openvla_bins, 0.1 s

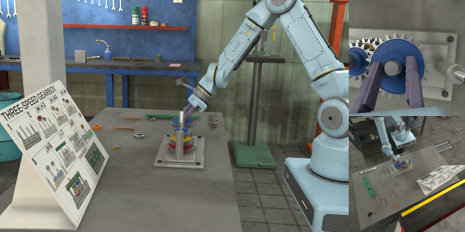R 31 -1 1251, -65 75 9, -16 -26 95, 33. Base. Camera 448, 2 -96 -26

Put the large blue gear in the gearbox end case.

128 131 128 128 128 128 84 128 128 128
